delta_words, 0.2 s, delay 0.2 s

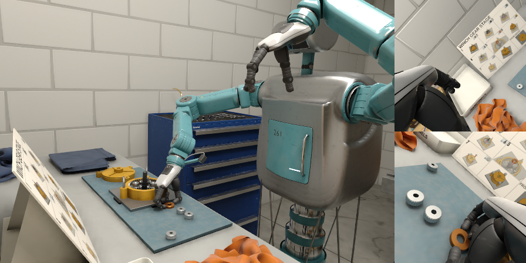R -73 417 892, 13 98 -12, -66 0 -75, 19, tips 17 23 106, 17 70 108, 6 44 74. L 160 13 650, 0 100 0, 87 0 49, 96, tips 15 12 123, 21 -106 124, 4 -106 125. Base. Camera 1226, 1 18 98, 100 -4 0

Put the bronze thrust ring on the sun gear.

R right 0 close 3t500502500i500495499m500500498 B500500500
